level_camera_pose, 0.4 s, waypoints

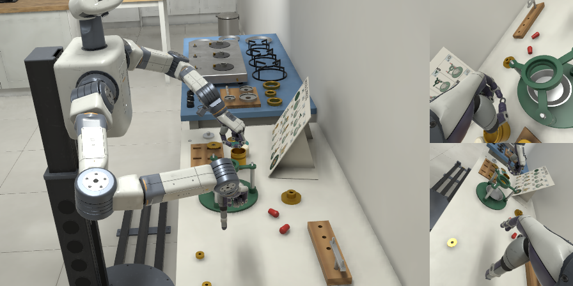R 3 875 1215, 0 100 -1, 24 1 97, 96, tips 15 -9 124, 24 103 125, 6 103 125, -10 40 66, -21 39 59. L 33 902 1672, -1 100 0, -91 -1 41, 3, tips 18 -33 106, 19 -59 108, 6 -45 65, -10 -42 57, -22 -42 52. Base. Camera 1047, -2 47 88, 100 4 0
R501719554500600499524501597096t500500500i500500500m500500500r500500500l500500500 L508725668499600500409499541003t500500500i500500500m500500500r500500500l500500500 B500500500

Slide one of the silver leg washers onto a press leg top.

R501719554500600500524500597096t500499500 L522720647499600500423500563000t500497498i501505498
